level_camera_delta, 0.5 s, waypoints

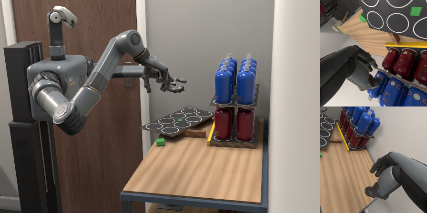R -28 422 1623, 0 100 -1, 92 0 38, 41, tips 17 18 124, 26 75 125, 6 75 125, -13 40 67. L 97 545 2145, 95 8 -32, 30 -57 77, 29, tips 17 -24 124, 26 -69 125, 6 -69 125, -13 -40 67. Base. Camera 803, -1 29 96, 100 3 0

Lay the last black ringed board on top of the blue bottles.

R500500500500500500501t500500500i500500500m500500500r500500499 L410615580567525493499t500499499i500501500m500499500r500500500 B500500500
